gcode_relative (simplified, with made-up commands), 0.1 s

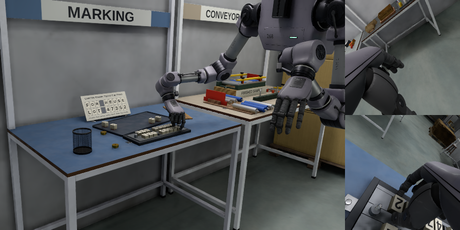R 317 -391 33, 0 0 -100, -20 98 0, 17, tips 14 25 124, 22 68 125, 5 45 63, -12 43 55, -28 40 51. L 380 330 260, 1 0 -100, -91 -42 -1, 96, tips 15 12 123, 26 -105 124, 5 -106 125, -16 -106 122, -40 -102 103. Base. Camera 1072 939 501, -46 -85 -26, -88 47 5

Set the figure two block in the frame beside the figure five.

T1 G91 G1 X0.0 Y0.0 Z0.0 A0.0 B0.0 C0.0 S21.0
